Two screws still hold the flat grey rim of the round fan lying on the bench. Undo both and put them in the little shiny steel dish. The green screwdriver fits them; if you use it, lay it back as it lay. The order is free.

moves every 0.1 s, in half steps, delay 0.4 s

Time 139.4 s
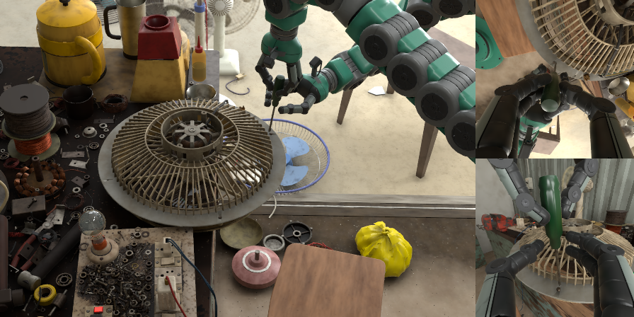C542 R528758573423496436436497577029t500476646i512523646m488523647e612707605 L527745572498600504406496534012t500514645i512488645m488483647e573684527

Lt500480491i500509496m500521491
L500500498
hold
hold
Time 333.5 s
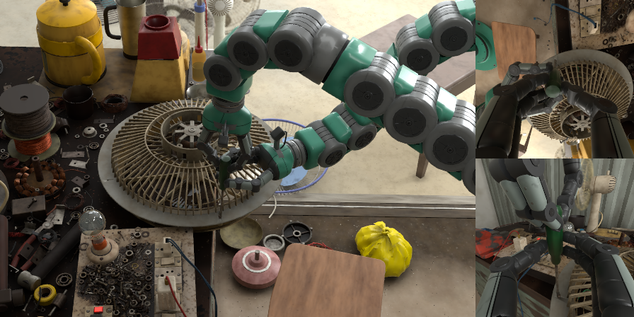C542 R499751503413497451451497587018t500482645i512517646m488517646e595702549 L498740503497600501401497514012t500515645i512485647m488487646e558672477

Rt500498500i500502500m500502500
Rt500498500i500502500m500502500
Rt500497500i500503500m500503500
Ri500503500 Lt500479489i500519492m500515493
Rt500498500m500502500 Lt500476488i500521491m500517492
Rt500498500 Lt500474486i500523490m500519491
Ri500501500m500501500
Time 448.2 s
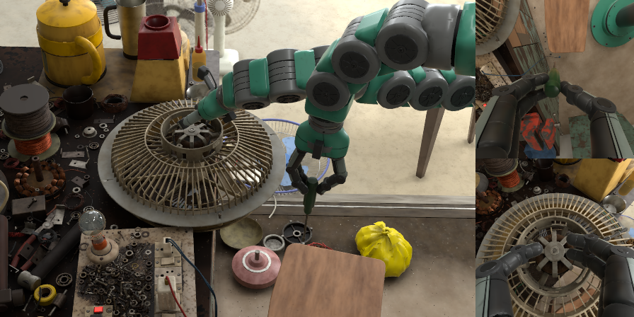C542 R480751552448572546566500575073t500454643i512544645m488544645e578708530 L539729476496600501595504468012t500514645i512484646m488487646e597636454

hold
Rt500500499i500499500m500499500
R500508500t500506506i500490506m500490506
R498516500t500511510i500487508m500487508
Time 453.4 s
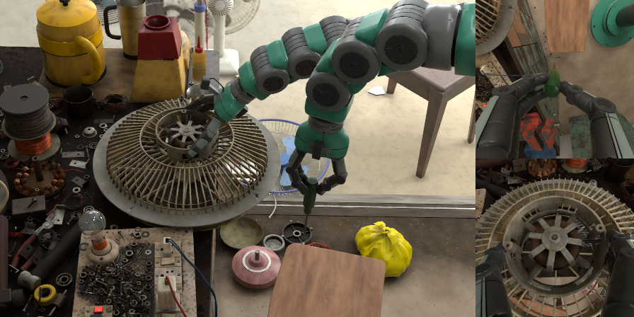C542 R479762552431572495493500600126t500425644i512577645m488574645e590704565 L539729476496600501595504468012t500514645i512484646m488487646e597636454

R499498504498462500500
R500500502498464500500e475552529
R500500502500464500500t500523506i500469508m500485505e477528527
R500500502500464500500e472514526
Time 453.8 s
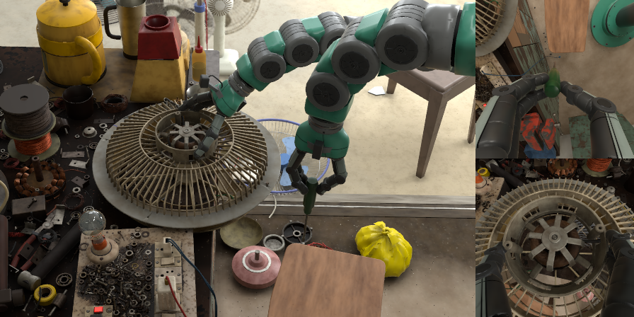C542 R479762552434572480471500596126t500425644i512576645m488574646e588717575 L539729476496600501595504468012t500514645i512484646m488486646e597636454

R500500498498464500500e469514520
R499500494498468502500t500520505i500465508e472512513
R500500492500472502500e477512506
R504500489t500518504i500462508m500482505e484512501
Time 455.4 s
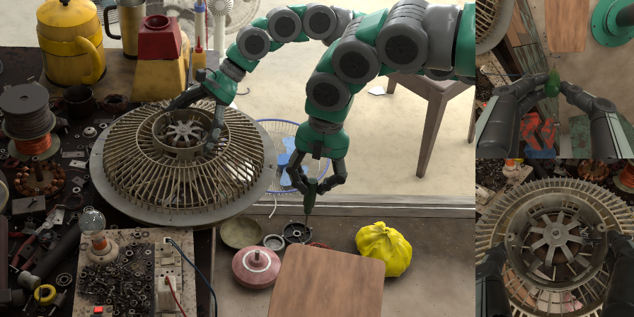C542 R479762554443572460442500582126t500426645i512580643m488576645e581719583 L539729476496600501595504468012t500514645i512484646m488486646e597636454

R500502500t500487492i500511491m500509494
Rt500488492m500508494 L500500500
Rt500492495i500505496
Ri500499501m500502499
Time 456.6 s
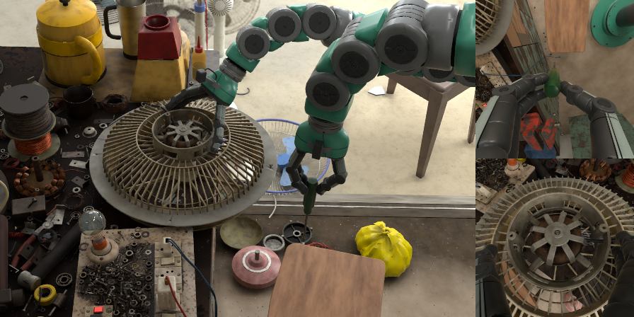C542 R479761554444572459441500581126t500412637i512587639m488587639e581719583 L539729476496600501595504468012t500514645i512484646m488486646e597636454

R512452512
R510468508
R505486505
R502496502
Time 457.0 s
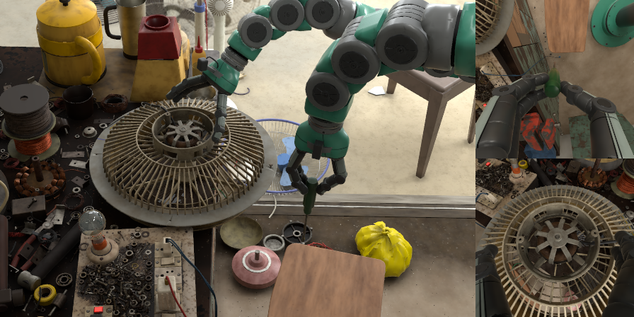C542 R480752556444572459441500581126t500412638i512587639m488587638e582713584 L539729476497600501595503468012t500514645i512484646m488487646e596636454

hold
hold
hold
Rt500502501i500498501m500498501
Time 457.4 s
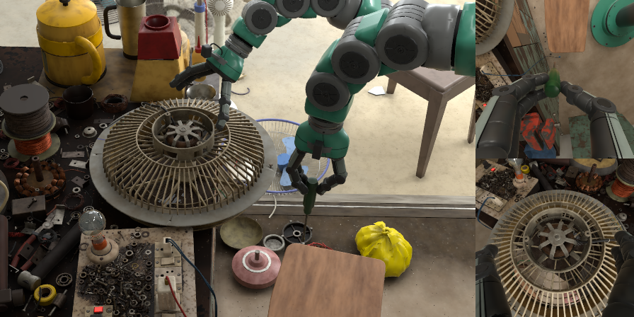C542 R482748557444572459441500581126t500412638i512587639m488587638e583710585 L539729476496600501595504468012t500514645i512484646m488487646e596636454

Rt500506504i500494504m500494504
Rt500510507i500490507m500490507
Rt500511507i500489507m500489507
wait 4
R506500497499504494500t500503500i500497500m500496500
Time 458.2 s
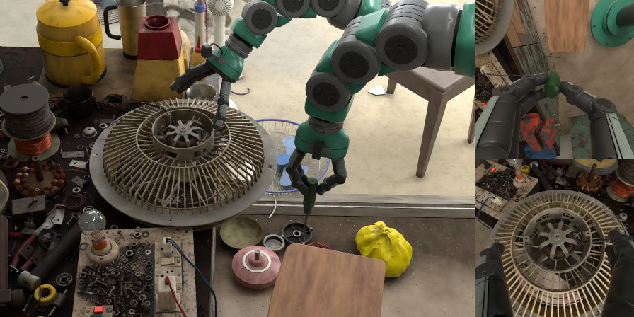C542 R482748557444572459441500581126t500422644i512577645m488577645e583710585 L539729476496600501595504468012t500514645i512484646m488487646e597636454

R513500495497510486500t500508500i500491500m500491500
R527500491498518476500t500511500i500489500m500488500
R536496487498526470500t500510500i500489500m500488500
R546500483499532464500t500508500i500489500m500488500
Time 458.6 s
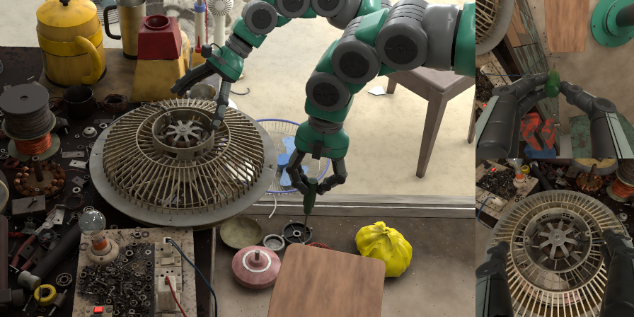C542 R482748556445573459442501581126t500426646i512573647m488573647e583709585 L539729476496600501595504468012t500514645i512484646m488487646e596636454

R550498483501534461500t500507500i500489500m500488500
R550500483503534461500t500506499i500489499m500488500
R547502481505536462500t500506499i500489499m500488498
R545502481507536464500t500507499i500489496m500488493
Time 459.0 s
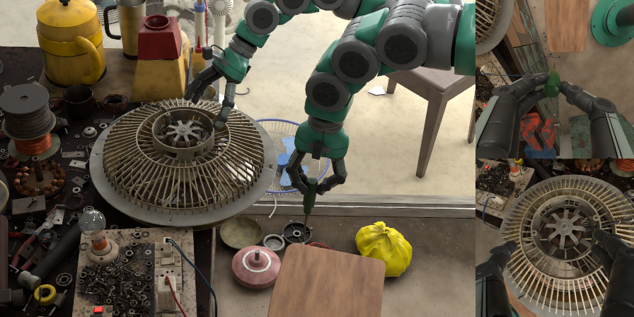C542 R490748554455583467461515591101t500439646i512558647m488556647e585693578 L539729476497600501595503468012t500514645i512484646m488487646e596636454

R547502481507538464500t500508500i500487491m500487488
R546502483508540466500t500509500i500486485m500488486
R546502483510540468500t500509496i500488488m500489490
R546502483513540469500t500509492i500490493m500490495
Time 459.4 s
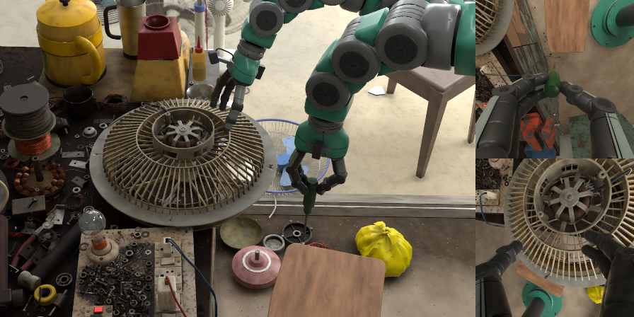C542 R499749551468592477486519597081t500446645i512545646m488543644e585684567 L539729476497600501595503468012t500514645i512484646m488487646e596636454

R543504482513540471500t500509489i500490498m500491499
R544508484513538473500t500512488i500489499m500488500e481528443
R542512486514532475500t500511491i500489499m500495500
R536520485511522484500t500509495i500495500m500495500
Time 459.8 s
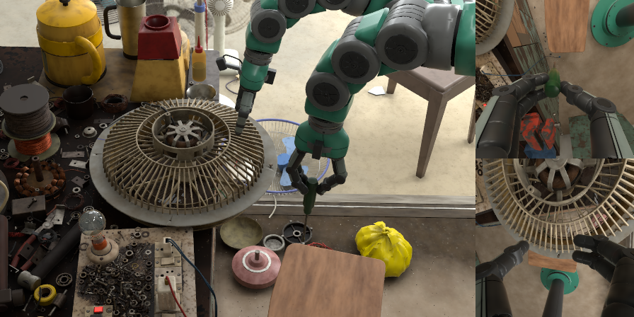C542 R509749548484598489518514597054t500458642i512529631m488528631e583683557 L539729476496600501595503468012t500514645i512484646m488487646e597636454

R529532491506512491500t500506499i500496500m500496500
R523534492503504495500t500505500
R521536494t500508500 L500500500
R521534494
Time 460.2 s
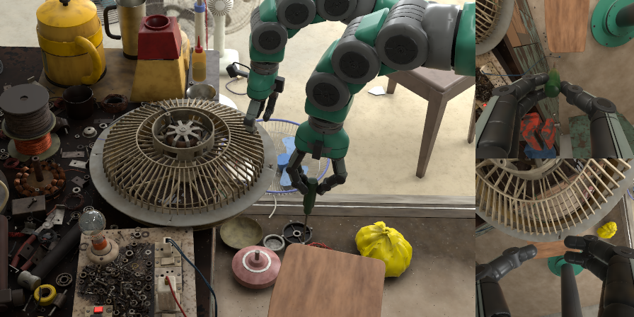C542 R518752545498600499541502591030t500471629i512518630m488519631e582683548 L539729476497600501595503468012t500514645i512484646m488487646e596636454

R523538494t500506500
R523538492t500502500
R519532492t500501499i500498499m500498499
R517532495t500502500i500499500m500501500
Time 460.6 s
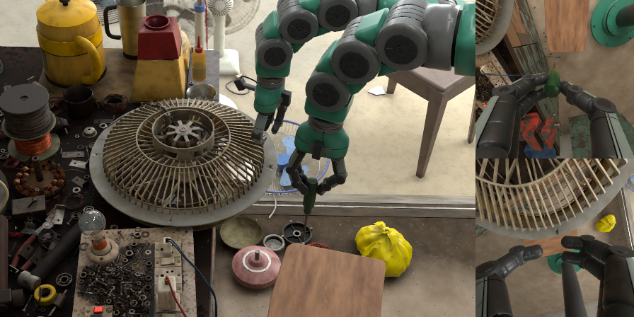C542 R522759543500600500542500591020t500479630i512516630m488515631e585680546 L539729476497600501595503468012t500514645i512484646m488487646e596636454

R512530498t500502499m500499499
R506530499t500502500i500501500m500501500
R500526500i500501500
R496524499
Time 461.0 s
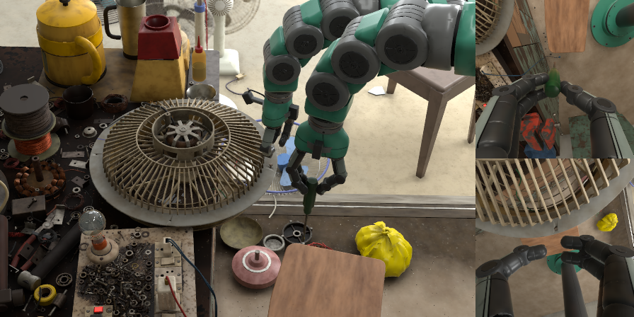C542 R526766542500600500542500591016t500482629i512515630m488515630e587678544 L539729476497600501595503468012t500514645i512484646m488487646e596636454

R494520501
R496514501
R496510501
hold
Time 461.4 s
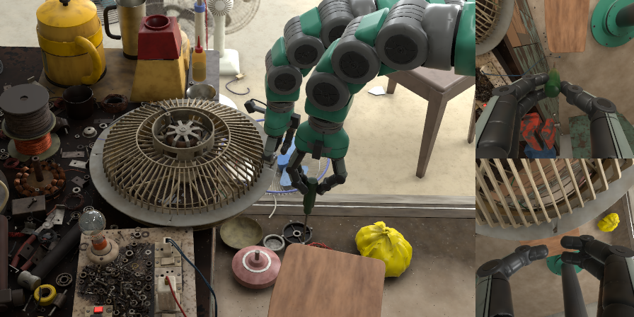C542 R527772542500600500542500591015t500483629i512516630m488515630e586681544 L539729476496600501595504468012t500514645i512484646m488487646e596636454

hold
hold
hold
R500504502
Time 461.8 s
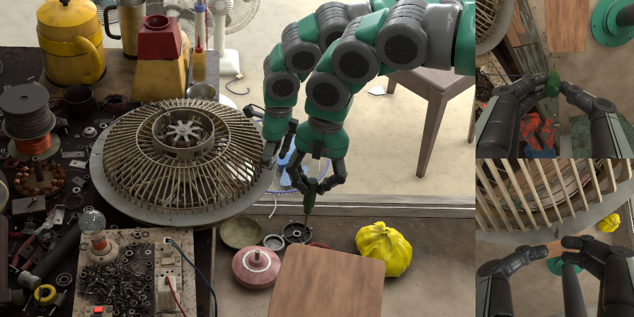C542 R526775542500600500542500591015t500484629i512516630m488515630e585683544 L539729476496600501595504468012t500514645i512484646m488487646e596636454

R500508502
R499514504
R499518504
R499520504
R500518502
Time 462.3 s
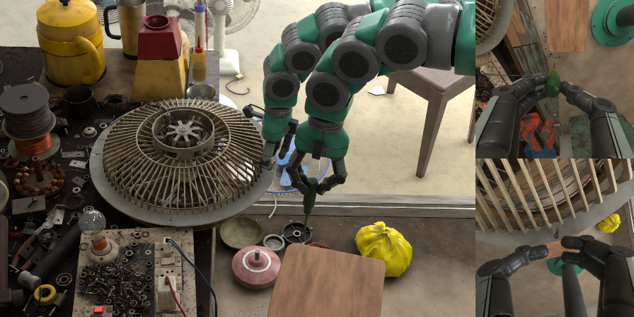C542 R526775542500600500542500591015t500484629i512516630m488515630e586683544 L539729476496600501595504468012t500514645i512484646m488487646e596636454

R500516502
R502516500
R502512500
R502508500
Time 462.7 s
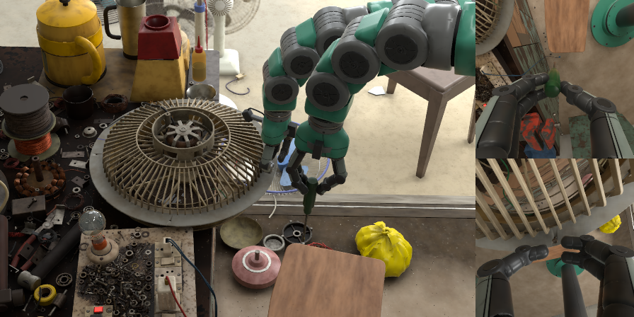C542 R526779543500600500542500591015t500484629i512516630m488515630e585686545 L539729476496600501595504468012t500514645i512484646m488487646e596636454

hold
R500502500
hold
hold
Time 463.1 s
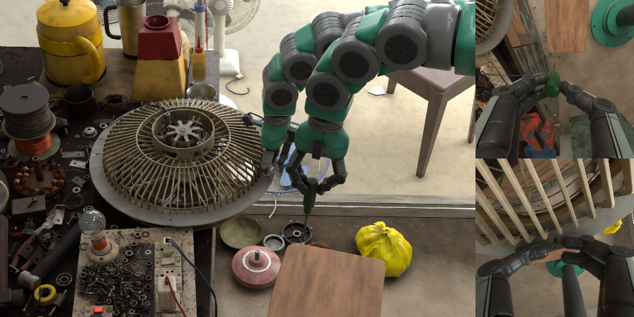C542 R526782543500600500542500591015t500484629i512516630m488515630e584687545 L539729476496600501595504468012t500514645i512484646m488487646e596636454

Rt500505500i500495500m500495500
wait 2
Rt500503500i500495500m500495500
Rt500503500i500495500m500495500
Rt500503500i500495500m500495500
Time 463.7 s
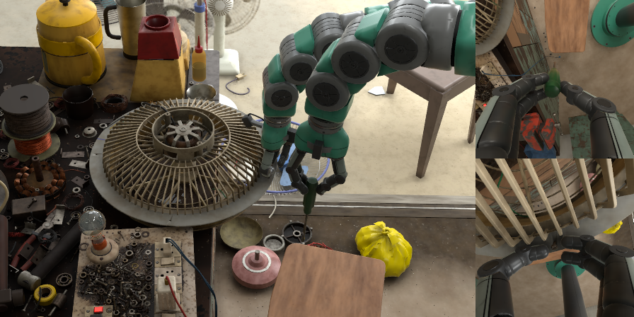C542 R526782543500600500542500591011t500486629i512514630m488513630e584687545 L539729476496600501595504468012t500514645i512484646m488487646e596636454

Rt500499500i500499500m500498500
Rt500500499i500499499
Rt500502498i500498498m500500499
hold
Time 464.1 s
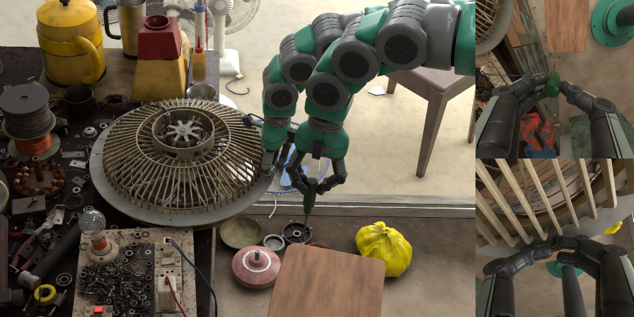C542 R526782543500600500542500591002t500490629i512509631m488508630e584687545 L539729476496600501595504468012t500514645i512484646m488487646e596636454

Rt500503499i500497498m500499499
hold
hold
Ri500496498m500499500
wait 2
R500498500
R500496500
R500494500
R500492500
R500490500
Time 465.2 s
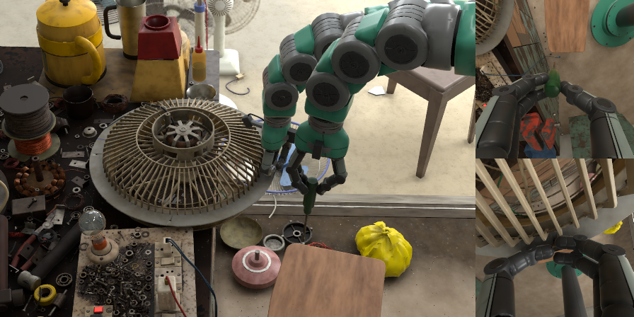C542 R526782543500600500542500591000t500491629i512508631m488505629e584687545 L539729476496600501595504468012t500514645i512484646m488487646e596636454

R500490500
R500490500i500497499
R500488500t500502499
Rm500499500
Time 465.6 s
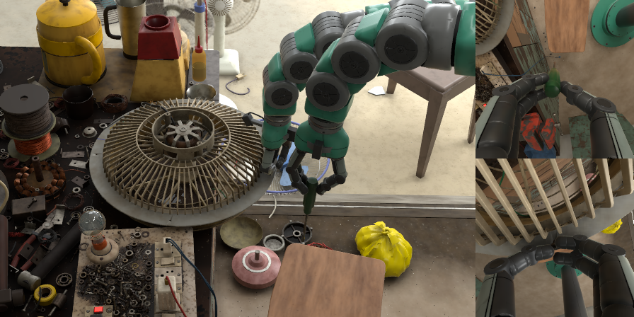C542 R526780543500600500542500591000t500491629i512508630m488505629e585686545 L539729476496600501595503468012t500514645i512484646m488487646e596636454

Rt500503498i500497498m500498500
R500498500i500497499
hold
hold
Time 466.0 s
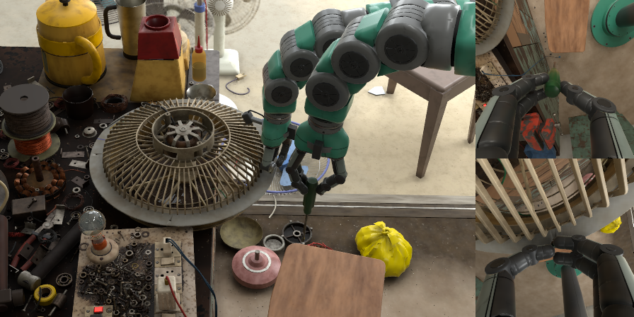C542 R526779543500600500542500591000t500492629i512506630m488505629e585685545 L539729476496600501595504468012t500514645i512484646m488487646e596636454

R500498500
R500494500
R500490500 Li500518492
R500486500
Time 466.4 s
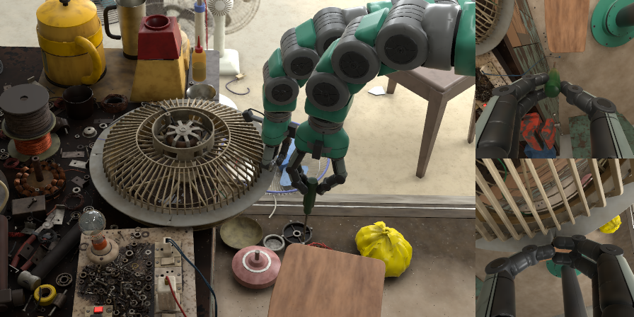C542 R526778543500600500542500591000t500492629i512506631m488503629e585685545 L539729476496600501595504468012t500514645i512484646m488487646e596636454

R500482500
R500482500
R500482500
R500484500
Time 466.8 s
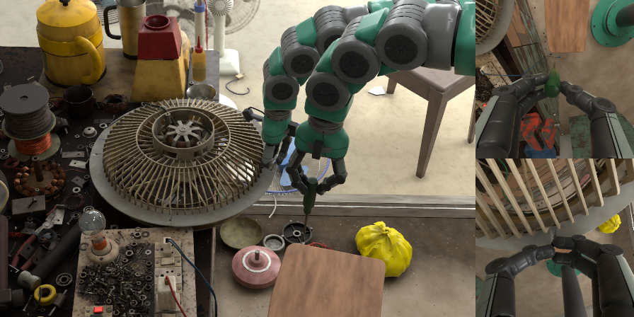C542 R526777543500600500542500591000t500492629i512506631m488503629e585684545 L539729476496600501595504468012t500514645i512484646m488487646e596636454

R500488500
R500494500
hold
hold
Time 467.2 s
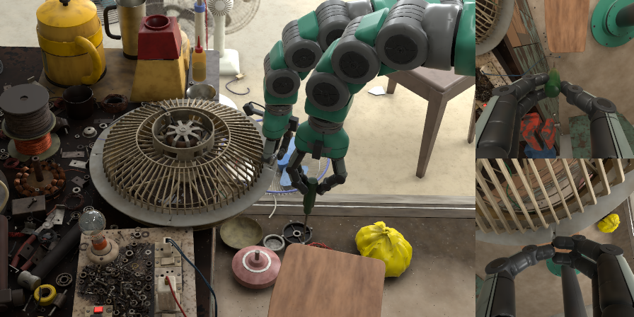C542 R526773543500600500542500591000t500492629i512506631m488503629e586682545 L539729476496600501595504468012t500514645i512484646m488487646e596636454

R500500500
hold
R500498502
R501498508500498502500
R502496520501494504500
R501492538501488506500
R501488557501484508500
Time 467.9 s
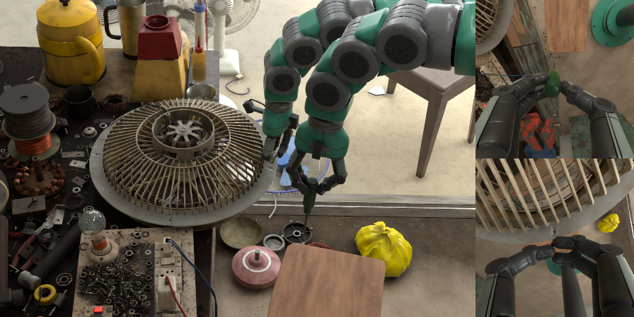C542 R526772543500600500542500591000t500492629i512506631m488503629e586681545 L539729476496600501595504468012t500514645i512484646m488487646e596636454

R503484571502480510500
R505482579504476511500
R499480582505474515500
R495486580505474515500
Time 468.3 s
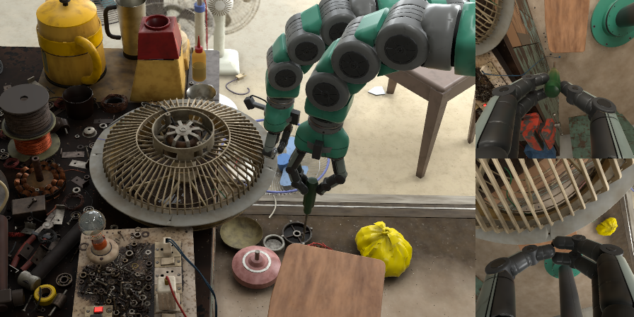C542 R526771548496600501537501593000t500492629i512506631m488503629e589678549 L539729476497600501595503468012t500514645i512484646m488487646e596636454

R483490583508474519500
R475492582508474523500
R467496582511472526500
R463500582511472528500
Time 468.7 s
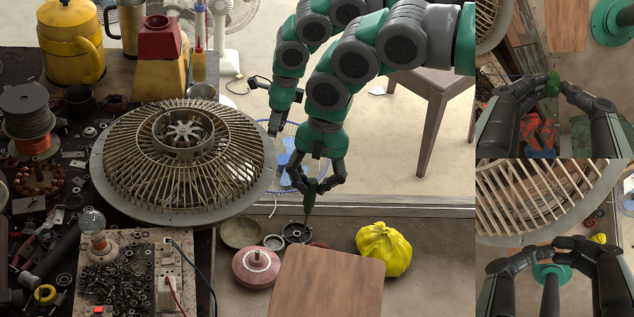C542 R527767564487599502520501598000t500492629i512506631m488503629e594672559 L539729476497600501595503468012t500514645i512484646m488487646e596636454

R460500581514472530500
R458500581516474530500
R457502575515476528500
R454508572513480526500
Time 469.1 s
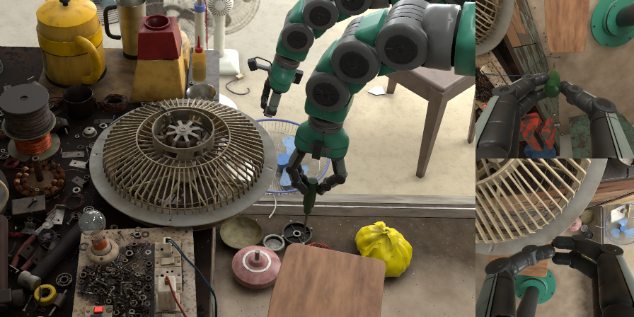C542 R521766581471596504501496600000t500492629i512506631m488503629e597672570 L539729476497600501595504468012t500514645i512484646m488487646e596636454

R453514562510488522500
R449518554508494519500
R445524545505496515500
R443526541505498513500
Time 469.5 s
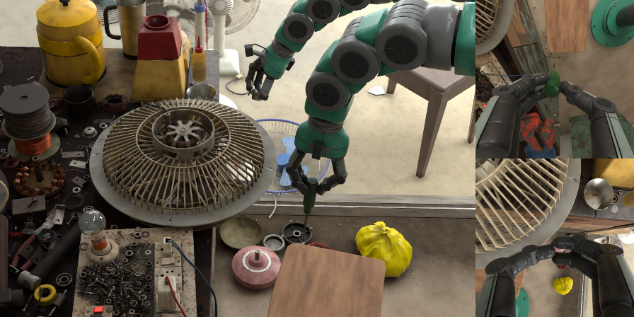C542 R512766598453588506485485598000t500492629i512506631m488503629e599676581 L539729476496600501595504468012t500514645i512484646m488487646e597636454

R444528539502500512500
R443528541502502512500
R444528539502502512500
R444526537503502514500
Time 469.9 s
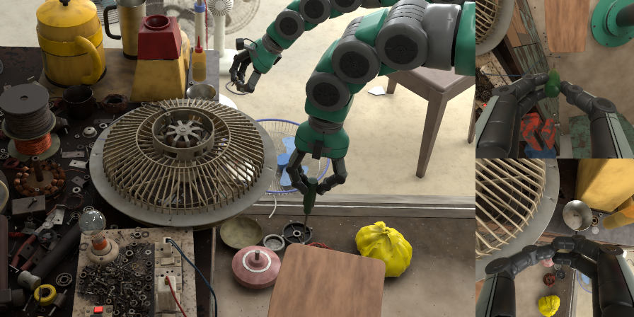C542 R499770610442581507482478596000t500492629i512506631m488503629e594687587 L539729476496600501595504468012t500514645i512484646m488487646e597636454

R445524535503500514500
R453524529502500510500
R463514521502500510500
R478512512
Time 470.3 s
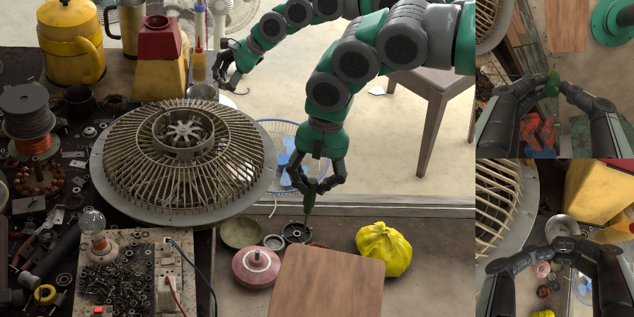C542 R490775618438578508483477596000t500492629i512506631m488503629e587701590 L539729476496600501595504468012t500514645i512484646m488487646e597636454

R489504506
hold
hold
hold
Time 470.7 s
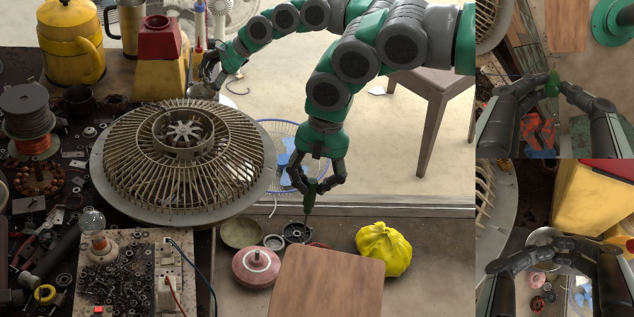C542 R481779624433574509485474595000t500492629i512506631m488503629e584714592 L539729476496600501595504468012t500514645i512484646m488487646e597636454

R500506498
R498512498
R498522500
R496528501
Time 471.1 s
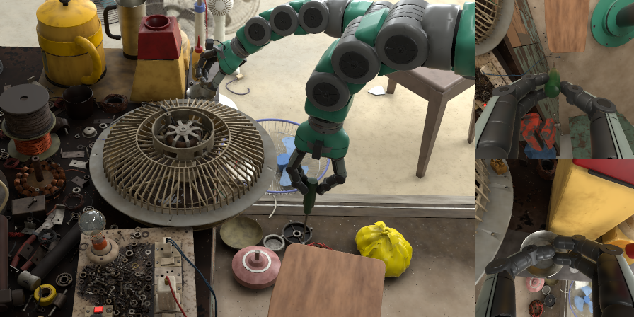C542 R480779625433573509485474595000t500492629i512506631m488503629e584714593 L539729476496600501595504468012t500514645i512484646m488487646e596636454

R498528500
R498522500
R498514500
R500510500t500502500
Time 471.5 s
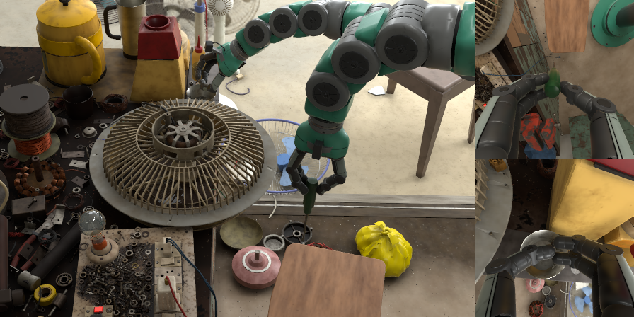C542 R480782625433573509485474595000t500492629i512506631m488503629e583718593 L539729476496600501595504468012t500514645i512484646m488487646e596636454

Rt500501500i500499500
R500500500t500499500i500501500m500501500
Rt500498500i500502500m500502500
Rt500497500i500503500m500503500
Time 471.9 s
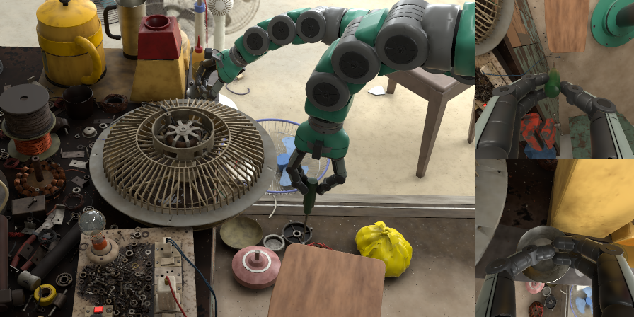C542 R479787625433573509485474595000t500492629i512506631m488503629e583721593 L539729476496600501595504468012t500514645i512484646m488487646e596636454

Rt500497500i500503500m500503500
Rt500495500i500506500m500508501
Rm500508501
hold
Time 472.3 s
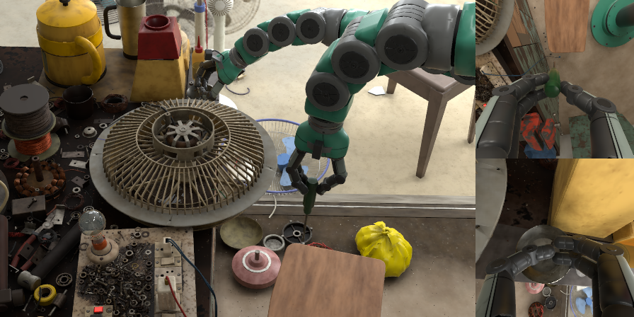C542 R479787625433573509485474595000t500491629i512508631m488504629e583721593 L539729476496600501595504468012t500514645i512484646m488487646e596636454

hold
hold
hold
hold
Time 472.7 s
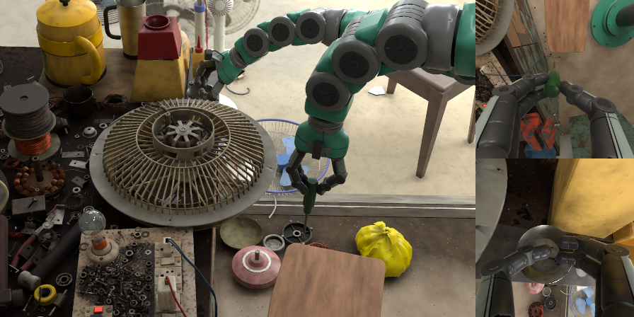C542 R479787625433573509485474595009t500486630i512513631m488512630e583721593 L539729476496600501595504468012t500514645i512484646m488487646e596636454

R502492500
R502484500t500499500
R504468497
R507460497
R520452496
